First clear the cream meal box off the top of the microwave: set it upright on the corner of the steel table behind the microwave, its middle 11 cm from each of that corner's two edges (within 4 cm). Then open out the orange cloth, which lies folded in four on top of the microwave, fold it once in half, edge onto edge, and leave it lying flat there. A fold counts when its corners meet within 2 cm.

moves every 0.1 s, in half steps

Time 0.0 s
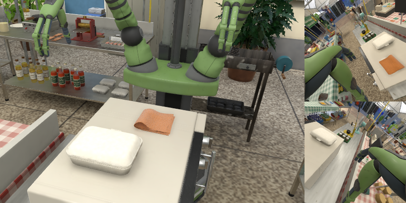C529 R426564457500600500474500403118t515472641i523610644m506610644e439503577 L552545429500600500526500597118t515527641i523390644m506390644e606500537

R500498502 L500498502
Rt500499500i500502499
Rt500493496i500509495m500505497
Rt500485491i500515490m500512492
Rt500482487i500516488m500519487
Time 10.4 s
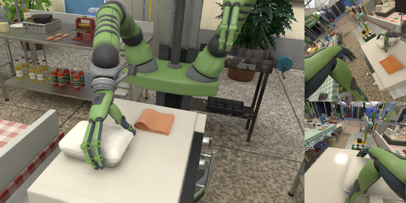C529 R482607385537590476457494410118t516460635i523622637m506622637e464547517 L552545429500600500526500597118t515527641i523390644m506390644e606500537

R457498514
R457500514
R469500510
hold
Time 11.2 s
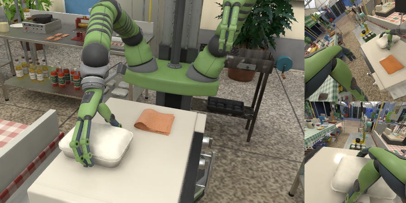C529 R476607386537590476457494410118t516466638i523617640m506617640e459546519 L552545429500600500526500597118t515527641i523390644m506390644e606500537

Rt499509504i500488505m500488505
Rt499513505i500488503m500488502
Rt500511503i500489501m500488500
Rt500501500i500498501m501500500
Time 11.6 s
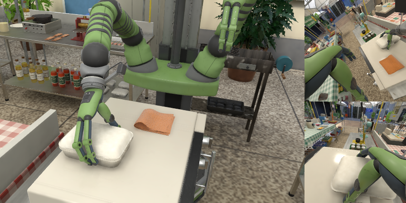C529 R476607386537590476457494410114t515476642i523605644m506605644e459546519 L552545429500600500526500597118t515527641i523390644m506390644e606500537

Rt500504501i499496501m500499500
Rt500510504i499493502m500498501
Rt500512504i499490501m500495500
Rt500516505i500487501m500490500
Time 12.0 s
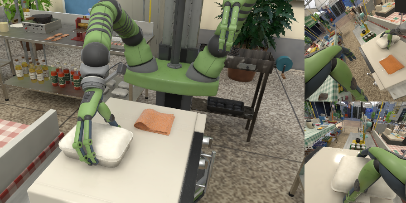C529 R476607386537590476457494410114t515477642i523606644m506606644e459545519 L552545429500600500526500597118t515527641i523390644m506390644e606500537

Ri500485501
R499496504
R495478511i499486501m500491500
R490458517
R487440522
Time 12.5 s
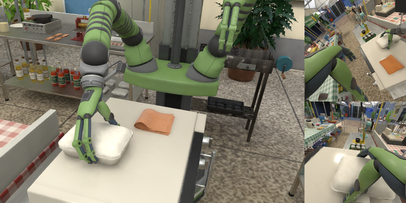C529 R476606387537590477457494410114t514476642i523605644m506605644e459544520 L552545429500600500526500597118t515527641i523390644m506390644e606500537

R487436524
R493454519
R495472511
hold
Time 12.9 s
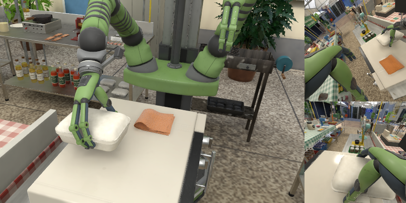C529 R474597390537590476457494410114t514476642i523605644m506605644e457539523 L552545429500600500526500597118t515527641i523390644m506390644e606500537

Rt502516505
hold
hold
R489496524500498500500e480486513
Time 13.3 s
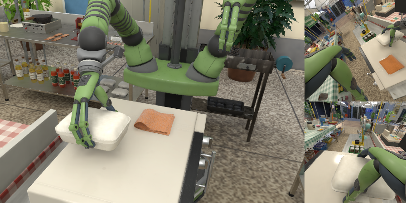C529 R474597390537590476457494410115t515475642i523605644m506605644e457539523 L552545429500600500526500597118t515527641i523390644m506390644e606500537

R476496548e464464535
R459496582
R450494608500496500500
R440496623
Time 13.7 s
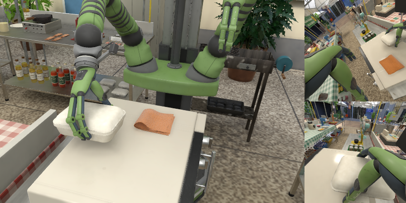C529 R469597400538590476458494410115t515475642i523605644m506605644e450530531 L552545429500600500526500597118t515527641i523390644m506390644e606500537

R439496631500494500500
R437498632502494500500
R437498634
R437498632502494502500
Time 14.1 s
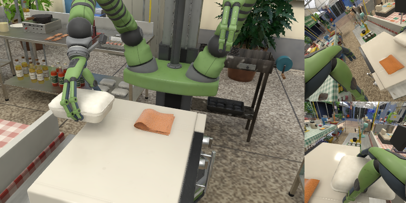C529 R458597421538590477461494408115t515475642i523605644m506605644e440518549 L552545429500600500526500597118t515527641i523390644m506390644e606500537

R437496634
R437496632500494500500t500516505i500487501m499491500
R437498632500494500500
R439510629
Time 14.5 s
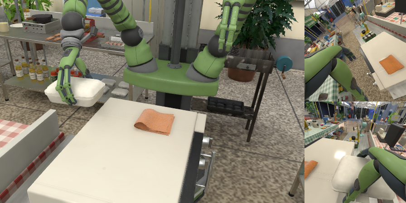C529 R448597443539590478463493407116t515475642i523605644m506605644e431511567 L552545429500600500526500597118t515527641i523390644m506390644e606500537

R442526621502494500500
R454562595
R468596565
R486624534
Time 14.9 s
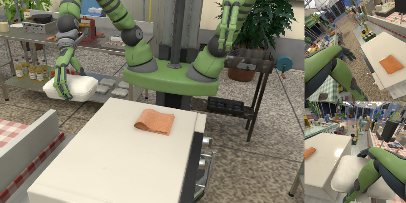C529 R440605460539590479465494406116t515474642i523605643m506605644e423511579 L552545429500600500526500597118t515527641i523390644m506390644e606500537

R496636517
R499642506
R503642504
R500642502
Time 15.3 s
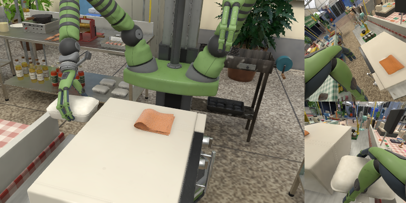C529 R439628461540590480465494406116t515474642i523605643m506605644e417520570 L552545429500600500526500597118t515527641i523390644m506390644e606500537

R503642504
R503642504e473578423
R503638504e476584425
R502624502e479582432
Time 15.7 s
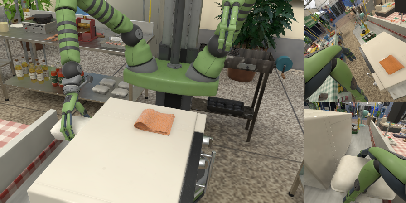C529 R439649461540590480465494406116t515474642i523605643m506605644e412532557 L552545429500600500526500597118t515527641i523390644m506390644e606500537

R500608502e482576444
R500582502
R501560504
R500544502t501515505
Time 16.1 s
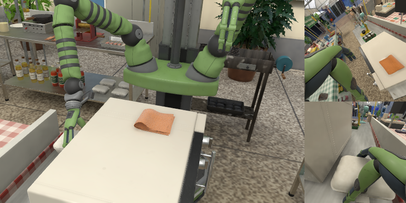C529 R439668462540590480466494406116t515474642i523605643m506605644e409543550 L552545429500600500526500597118t515527641i523390644m506390644e606500537

R500534502
R500522502
hold
hold
